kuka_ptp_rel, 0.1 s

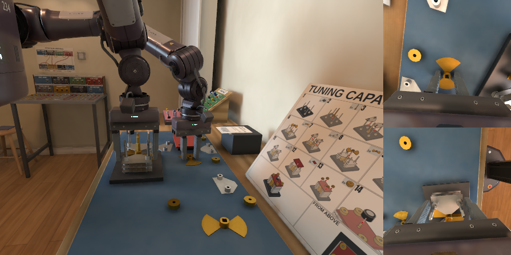R joints 112 20 -119 114 -63 11 -82, 397 -53 923, 0 0 -100, -99 11 0, 79. L joints 100 1 -124 66 -62 22 73, 560 16 876, 0 -1 -100, -99 -10 0, 30. Torso joints 731. Base. Camera 380 -562 1148, 29 91 -29, 96 -29 4

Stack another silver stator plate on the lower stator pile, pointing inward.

R: GRIP(82.1)
L: GRIP(12.6)
